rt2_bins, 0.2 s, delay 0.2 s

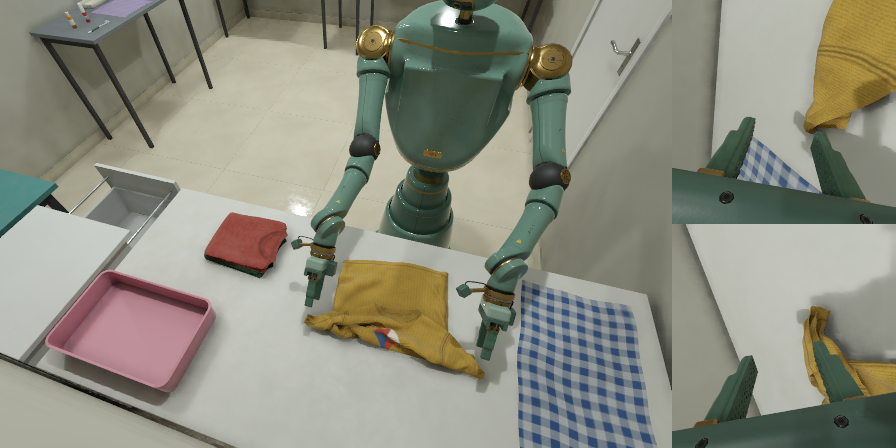R 732 -217 100, 71 1 -70, -70 0 -71, 56. L 729 231 102, 71 1 -71, -71 0 -71, 56. Base. Camera 1112 9 964, -58 -23 -78, -32 95 -3

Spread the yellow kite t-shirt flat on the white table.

0 119 128 145 127 130 128 126 116 126 129 128 147 128 125 128 128 128
